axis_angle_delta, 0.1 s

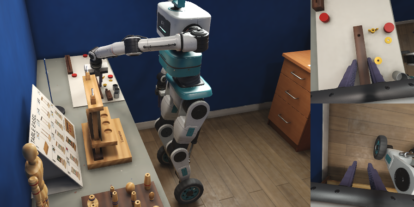R 20 -341 467, 0 0 -100, 0 100 0, 36. L 505 -162 826, 1 -34 -94, -100 -2 0, 35. Base. Camera 661 1472 1728, -26 -80 -54, -95 30 3

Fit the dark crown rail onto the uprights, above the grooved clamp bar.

left position: 0.0 0.0 0.0; rotation: 0.24 -0.71 -0.66 0.1; gripper: 2.1
base: 0.0 0.0 0.0
